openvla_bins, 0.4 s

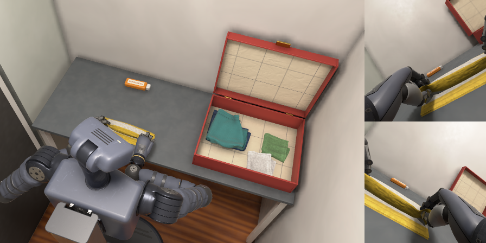R -185 84 1660, 7 -19 98, 29 -94 -20, 0, tips 14 43 123, 22 55 126, 3 57 126, -13 49 122, -27 50 109. L -378 17 1690, 30 -10 95, -29 94 19, 1, tips 19 -42 123, 27 -59 127, 4 -57 126, -13 -48 122, -28 -50 109. Base. Camera 1484, 7 -55 -83

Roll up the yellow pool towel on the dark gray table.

128 129 126 128 128 128 11 125 100 139 129 148 134 127 143 132 128 139 129 127 138 129 127 129 125 128 128 128 11 125 156 139 130 109 134 128 114 131 128 116 128 127 116 129 128 128 128
